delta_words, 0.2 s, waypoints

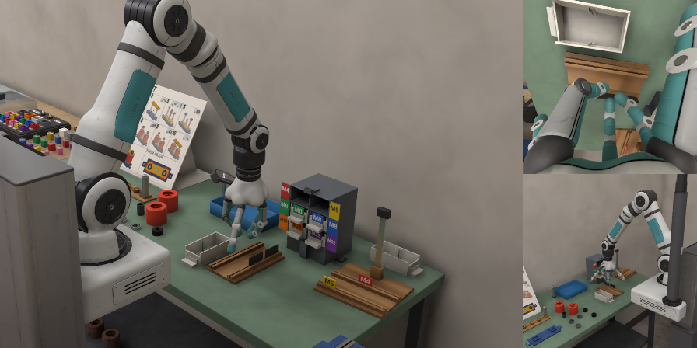R -6 765 1467, -1 100 3, 100 1 5, 15, tips 0 -15 146, 113 -37 129, 9 13 147, -9 12 147, -112 -37 129. Base. Camera 852, 2 38 92, 100 -4 0

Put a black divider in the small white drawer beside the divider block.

R right 7 down 1 near 9 tipnear 1 cw 15t500499500i499501501m500500500r499501500l500500500 B500500500
